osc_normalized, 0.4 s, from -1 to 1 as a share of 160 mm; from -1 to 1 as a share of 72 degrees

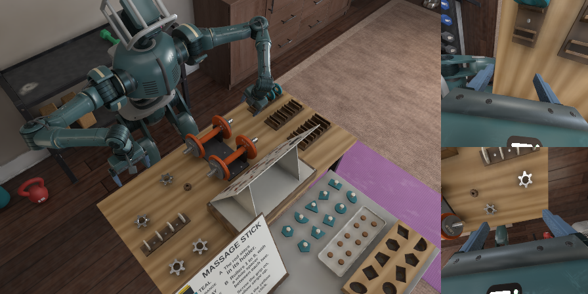R 389 -335 248, -2 0 -100, 0 -100 0, 110. L 341 312 91, -38 -1 -92, 92 0 -38, 83. Base. Camera 1085 -508 1216, -46 39 -79, 67 74 -3

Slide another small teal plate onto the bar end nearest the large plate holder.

[0.000, 0.000, 0.000, 0.000, 0.000, 0.000, -1.00, -0.047, 0.615, -0.072, 0.003, -0.030, 0.003, -0.50, 0.000, 0.000, 0.000]
